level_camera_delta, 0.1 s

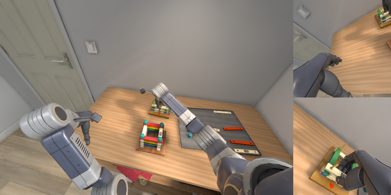R 83 544 571, 0 100 0, 26 0 96, 13, tips 15 33 125, 24 61 125, 7 60 125, -10 43 56, -22 41 51. L -243 423 289, 0 100 0, 13 0 -99, 96, tips 15 12 123, 21 -106 124, 4 -106 125, -13 -107 122, -28 -104 102. Base. Camera 626, 0 64 77, 100 0 0

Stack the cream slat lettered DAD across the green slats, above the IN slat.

R500508500500500500487t501510497i500496499m500495498r500500501l500500500 L500500500 B500500500
